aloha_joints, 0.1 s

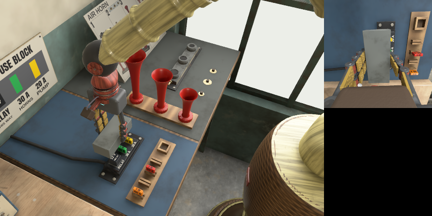R joints -4 23 27 84 1 46 104, 648 45 105, 0 1 -100, -98 19 0, 55. Torso joints 254. Base. Camera 413 492 762, 13 -66 -74, -97 -22 3
[-0.064, 0.400, 0.470, 1.460, 0.021, 0.805, 1.814, 0.42, 0.254, 0.000, 0.000, 0.000]

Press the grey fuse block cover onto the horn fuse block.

[-0.071, 0.387, 0.502, 1.503, 0.051, 0.760, 1.806, 0.34, 0.254, 0.000, 0.000, 0.000]
